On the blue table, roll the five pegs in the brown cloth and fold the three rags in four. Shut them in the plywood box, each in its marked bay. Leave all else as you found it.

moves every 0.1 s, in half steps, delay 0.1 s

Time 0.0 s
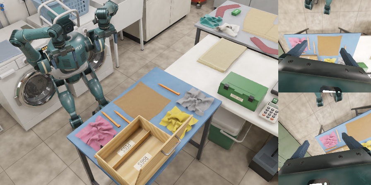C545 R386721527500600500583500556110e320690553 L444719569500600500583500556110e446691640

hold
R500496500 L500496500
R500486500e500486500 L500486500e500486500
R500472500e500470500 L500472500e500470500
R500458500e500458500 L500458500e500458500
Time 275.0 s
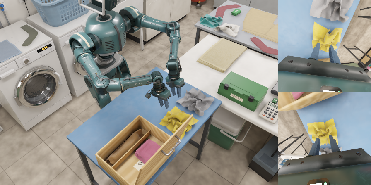C545 R529781494522597486429526565031e443727490 L550781516516596479571474434030e548713601

R500552500e500550500 L500552500e500550500
R500552500e500550500 L500552500e500550500
R500546500e500546500 L500546500e500546500
R500534500e500538500 L500534500e500538500
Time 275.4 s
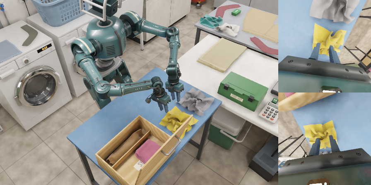C545 R529792494522597486429525565031e443736490 L550792516516596479571474434030e548722601

hold
hold
hold
hold
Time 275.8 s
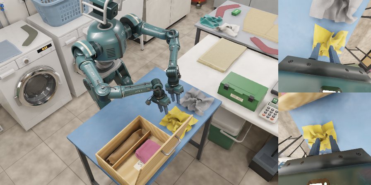C545 R529794494522597486429526565031e443741490 L550794516516596479571474434030e548727601

hold
R501508498503500503500 L503508503503500503503
R499518496504500508505 L506516508507500504506
R499530491508500513500 L510530514514498509500
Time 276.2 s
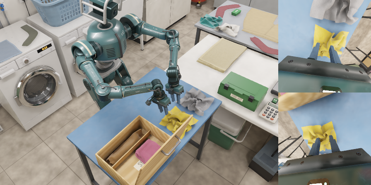C545 R529795493521597487428524566031e443741490 L551796517514597480571476434036e548727601

R499542489513500519506 L514540520518496515505
R499546485514500522500 L516548522522496516500
R500544487514498522500 L516546522522498516500
R499534489511498517500 L511534517517500512500
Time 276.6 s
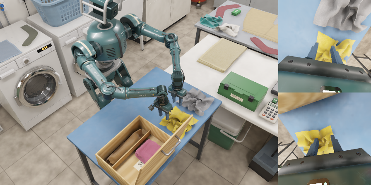C545 R529804491507600496426508567040e449743494 L554804521505600494574492433041e546732598

R500522494507500511500 L507522511510500508500
R499510497 L502510505
hold
L502500501500498500500
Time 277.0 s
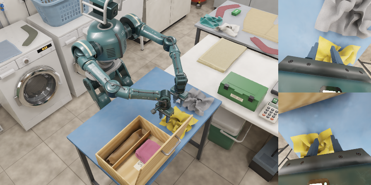C545 R528808490500600500426500567040e455744499 L555808523500600500574500433041e543736595

hold
L500500500
R500502500 L498502499500502500500
R500508500500494500500 L498508499500508500500
R500518500500488500500 L499516497500514500500
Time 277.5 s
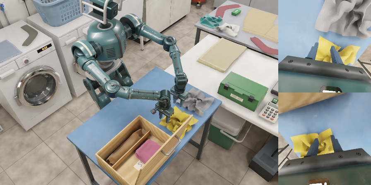C545 R528808490500600500426500567040e454745499 L555808523500600500574500433041e543736595

R500528500500482500500 L499528497500522500500
R499534502500480500500 L499534496501528498500
R499532502500484500500 L497534497501524498500
R500528500500490500500 L499528497500514500500
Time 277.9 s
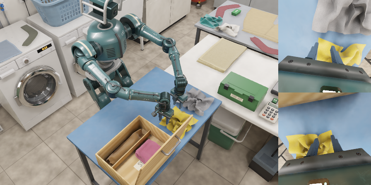C545 R528813490500600500419500558040e455747500 L554813522500600500564500423041e542739594

R500522500 L500522500
R500518500 L500518500
R500514500 L498514499
R500510500 L501510498
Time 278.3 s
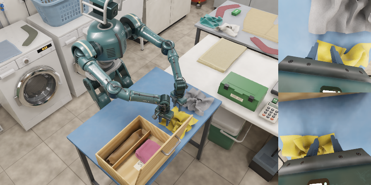C545 R528818490500600500416500554041e455749502 L554818522500600500559500419041e540742593

hold
R500502500 L500502500
hold
hold
hold
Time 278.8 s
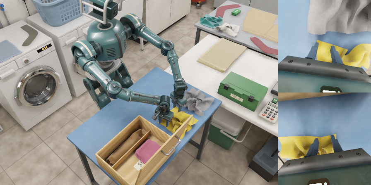C545 R528819490500600500416500554041e456750502 L554819522500600500559500419041e540743592

R500502500 L500502500
R500506500 L500506500
R500508500 L500508500
R500510500 L500510500
hold
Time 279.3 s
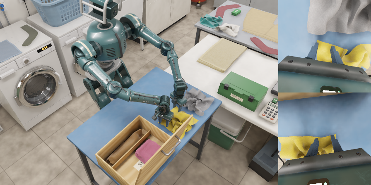C545 R528820490500600500416500554040e456750503 L554819522500600500559500419041e539743592

R500510500500500500497 L500510500500500500497
hold
R501510498501500503496 L503510499500500500493
hold
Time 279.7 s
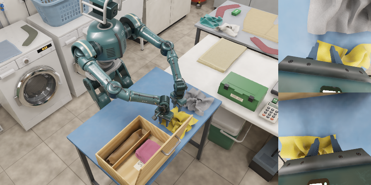C545 R529820490501600499416501554034e456750503 L554819522500600500559500419034e539743592

R501510498501500503496 L503510497500500500497
R503510497 L503510497
R503508499501500503497 L503510497500500500496
R503508497 L503510497
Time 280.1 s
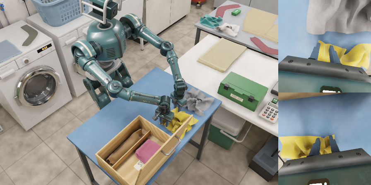C545 R529820489501600500416501554027e457750504 L555819521500600500559500419027e539743591

R501510498500500500496 L503510497500500500497
R503510499500500500500 L503510497
R501508498502500501497 L503510497500500500496
R503510499 L504510495
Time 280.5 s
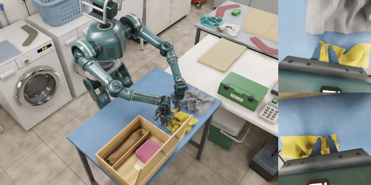C545 R530820489501600499416501554020e458750504 L555819521500600500559500419020e538744591

R501510498501500503496 L503510497500500500497
R501510496 L503508497
R501510498499500502497 L503510497500502500495
R501510496 L503510497
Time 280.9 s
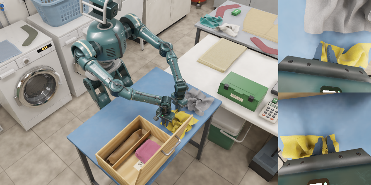C545 R531820489501600500416501554013e459749506 L556819520500600500559500419013e537744590

R501510498502500501497 L503510497502500501497
R503510497
R501510498501500503495 L503510497500500500495
R501510496499500502495 L503510497
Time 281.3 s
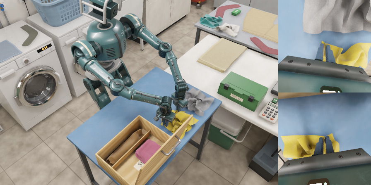C545 R531820488501600500416501554006e460749507 L556819520500600500559500419005e536744589

R501510498 L503508497
hold
R501510498 L501510498
hold
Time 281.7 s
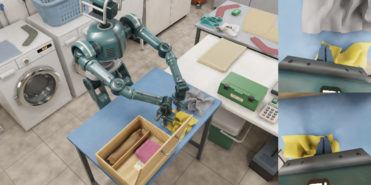C545 R531820488500600500416500554003e461749507 L556819519500600500559500419003e535744588

hold
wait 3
R498504499 L500504500500498500500
R498494499500502500500 L500494500500496500500
R494480500502506501500 L497480501499494502500
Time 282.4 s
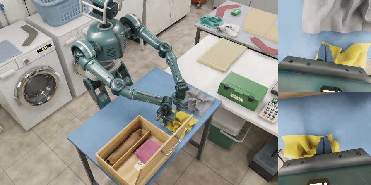C545 R531820488500600500416500554003e461749507 L556819519501600500560500420003e536744588

R490462503502506501500 L496462505499492502500
R485446506502506501500 L492446510501490503500
R481434506501508503500 L492434512502490501500
R475430506501508503500 L490430518502490501500
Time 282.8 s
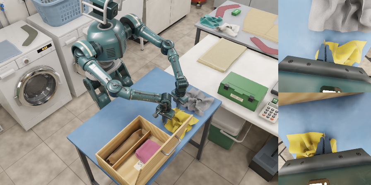C545 R529811489500600501418500558003e457747502 L555811521499600500564501424003e539740591

R471430509501506503500 L488430521501492503500
R470430509501506503500 L488430521501492503500
R470430509503506503500 L486430523503492503500e521458526
R467432510e469474473 L483432526503492503500
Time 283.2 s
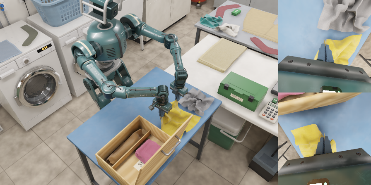C545 R523796490498600501421498562003e450742495 L553796525499600501569502428003e545733597

R465436516503504503500e472472476 L480436527503494503500
R462440519503504503500e472474478 L477438530503496503500
R458444524505504504500 L473440535505496504500
R453448526504502506500 L467444540504496506500
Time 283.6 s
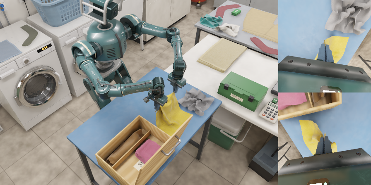C545 R516783493497600503423496564003e444737490 L549783531497600503572505431003e549725603

R452450530504502506500 L462446542504498506500
R451450532504502506500e470466481 L462448544504498506500
R449452531506502506500e467450480 L462450542504498506500
R447452531506502506500e463444483 L462450544506498506500e508472526
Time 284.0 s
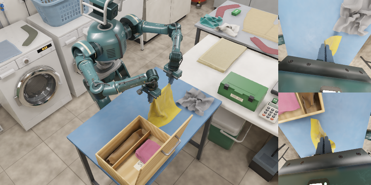C545 R506772499494600506425491565003e438733486 L541771539493600505573509432003e552720610

R449452533506500506500e462446487 L462448544507498504500
R450452534504500506500e468450489 L462448544505498504500
R449456533506502506500e465452492 L461452546506498506500
R450456534506502506500 L460454543504500506500
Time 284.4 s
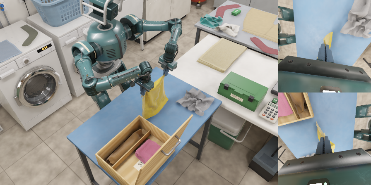C545 R495762506490599509425486565003e430722482 L533761548490599509574513434003e553715616

R445466536506502506500 L455464546506500506500
R446472541506500506500e468472495 L452470547506500506500
R443480544506500508500e465466497 L449478550506498506500
R441488548506500508500 L446486553506500506500
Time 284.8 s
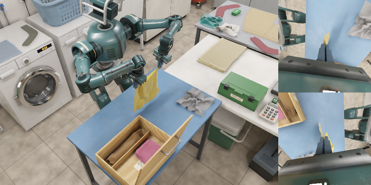C545 R484755514486598513427481565003e423715481 L523753558486598513573519434003e554711621

R441494550506500506500 L446492553506500506500
R441496550506500506500 L445496551508500509500
R443496548506500506500 L445496549508500509500e502492518
R452498541506500506500 L454496543506500506500e502494513
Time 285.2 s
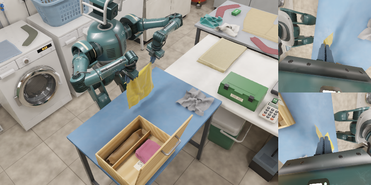C545 R471754524482597517428475564003e417713480 L512752569481597517572526436003e555711625

R461498533504500506500 L464496536505500504500e501498509
R475498523504500506500 L475498525e502500507
R485498514 L485498514501500503500e502500507
L494500506e499498502
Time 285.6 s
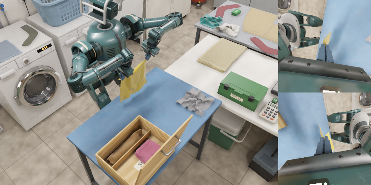C545 R464753530478596519429471564003e414712480 L505751575479596519572529436003e556710628

R497500501 L497500501
hold
L500500500
hold
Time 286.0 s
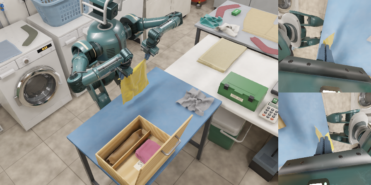C545 R464753530478596520429470563003e413712480 L504751576478596519571529436003e556709628

hold
hold
hold
hold
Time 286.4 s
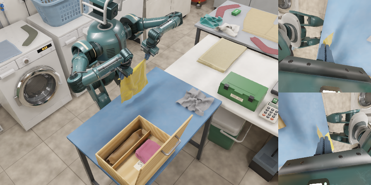C545 R464753530478595520429470563003e413712480 L504751576478596519571529436003e556709628

hold
hold
hold
hold
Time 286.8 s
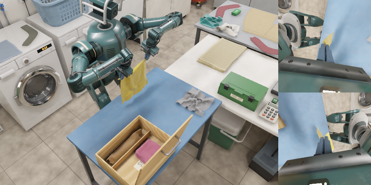C545 R464753530478595520429470563003e413712480 L504751576478596519571529436003e556709628

hold
hold
hold
hold
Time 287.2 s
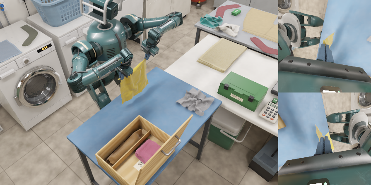C545 R464753530478595520429470563003e413712480 L504751576478596519571529436003e556709628

hold
hold
hold
hold
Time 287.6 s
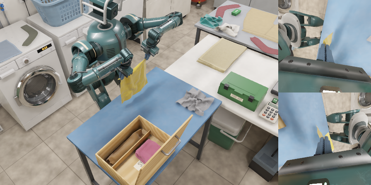C545 R464753530478595520429470563003e413712480 L504751576478596519571529436003e556709628

hold
hold
hold
R500504500 L500502500
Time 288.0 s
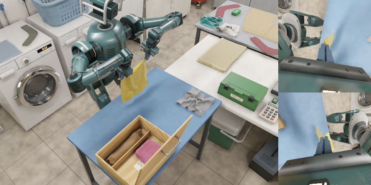C545 R464753530478595520429470563003e413712480 L504751576478596519571529436003e556709628

R500506500 L500506500
R500512500 L502510501
R498516499 L501512503
R498520499 L501516503
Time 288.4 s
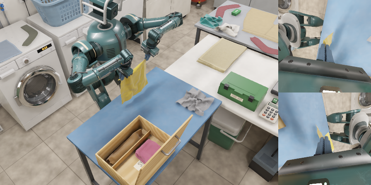C545 R464755530478596520429470563003e413713479 L504752576478596519571529436003e556710628

R499520497 L501516503
R499520497 L502516501
R499520497 L502516501
R501520498 L503518499
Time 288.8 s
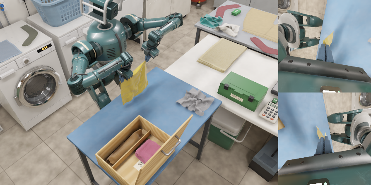C545 R463759530478595520429470563003e413715479 L504756576478596519571529436003e556712629

R503520497499502497500 L505516498
R509518492 L508516494
R512516489 L511516491
R515514486498500499500 L515514486499500497500
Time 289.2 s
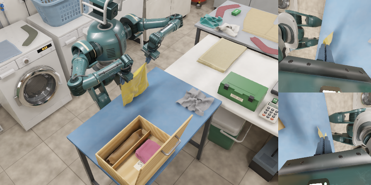C545 R464763529479596519429471564003e412717479 L506759575478596519571529436003e557714629

R515512486 L515512486
R515512486499500497500 L515510486499500497500
R515510486499500497500 L515510486
R515508486 L515508486498500499500
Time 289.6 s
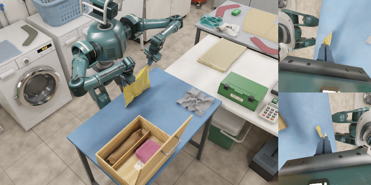C545 R468766526480596519429473564003e414719479 L509762573479596519572528436003e557715628

R515506486498500499500 L515508486498500499500
R515508486 L515508486
R516510484499500497500e504496501 L516510484499500497500
R518514483497500497500 L518514483497500497500
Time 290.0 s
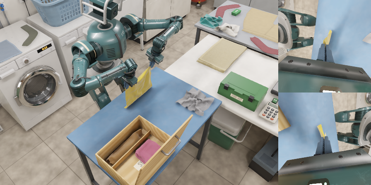C545 R471768523480596518428474565003e415720479 L512763570480596518572527436003e557716627

R519514481496500494500 L518516483495500496500e499498497
R521520482496500494500 L521520482496500494500
R522522480496500494500 L522522480494500494500
R524526479496500494500 L522526478494500494500
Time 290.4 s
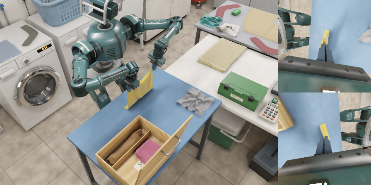C545 R475771520484598515428478565003e416720479 L516767566483597515573522435003e557717626

R524528479494500494500 L524528479496500494500
R522532478494500494500 L524532479496500494500
R524534479494500494500 L525534477494500494500
R525534477494500494500 L525532477494500494500
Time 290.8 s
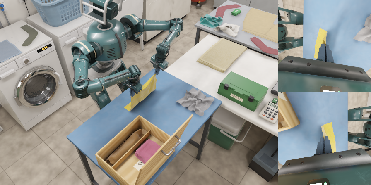C545 R480777515488599511427484566003e417722479 L521773562487599512573517434003e557719625

R525532477494500494500 L525532477494500494500
R525532477494500494500 L522534478494500494500
R525534477496500494500 L522534478494500494500
R524534479496500494500 L525532477494500494500
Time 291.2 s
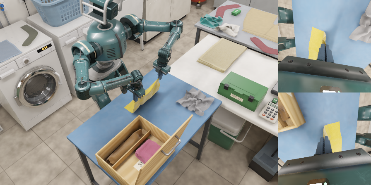C545 R485784511492599507426489566003e419725479 L526780557492599507574511433003e557722624

R525532477494500494500 L527532477494500494500
R524532479494500494500 L524532479496500494500
R524532479494500494500 L524534479496500494500
R524532479494500494500 L523532476494498494500
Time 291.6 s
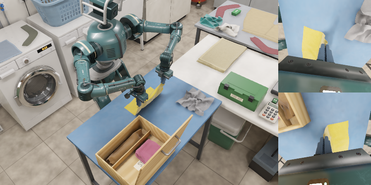C545 R490791506496600504426495567003e421728480 L531787553496600504574506433003e556726622

R522530478494500494500e508508503 L522530480494500494500
R518522483e506504502 L518522485495500496500
R511514491497500497500e506502502 L512514489497500497500
Re500504500 L504508495
